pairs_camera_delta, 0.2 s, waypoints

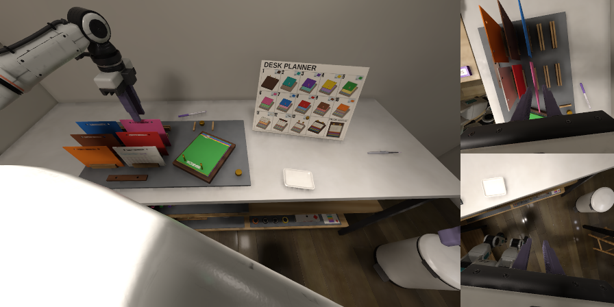R 406 155 275, 0 62 78, 91 32 -25, 30. L -333 -141 575, -3 60 80, 1 -80 60, 27. Base. Head 24 52. Camera 1342, 0 -62 -78

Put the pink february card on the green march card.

L: position x=-2 y=+18 z=+18 rotation rx=-1.5 ry=+0.2 rz=-2.1 | base forward=+0 left=+0 turn_left=+0.0
